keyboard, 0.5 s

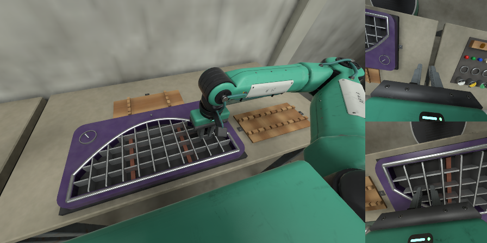R 83 407 279, 1 100 1, -95 1 -30, 22. L -566 237 127, 0 100 0, -95 0 -30, 22. Base. Head -17 50. Camera 1344, 0 77 64, 100 0 0

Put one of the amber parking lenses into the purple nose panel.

R> d38 r7 w94 z37
